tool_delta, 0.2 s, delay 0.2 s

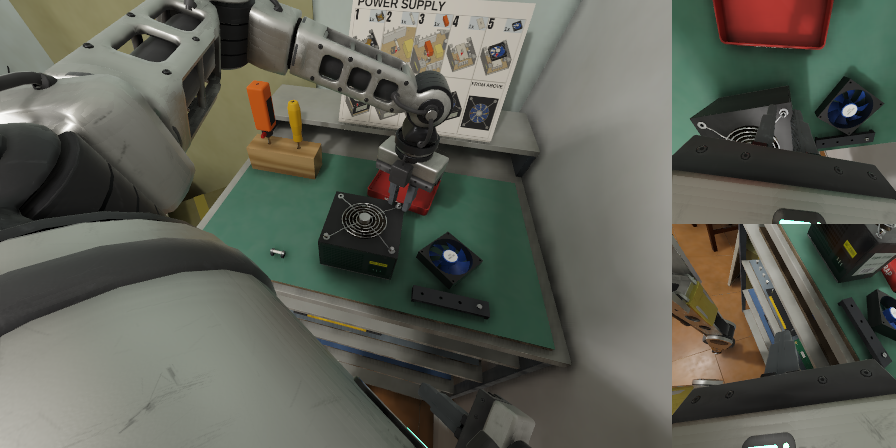R 142 477 53, -43 63 65, 45 -47 76, 0. L 131 391 378, 0 100 0, 79 0 -61, 21. Base. Head 44 51. Camera 506, 0 78 63, 100 0 0

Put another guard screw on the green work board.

R500500500500500500501 L500500500499499500479 B500500500 E500500
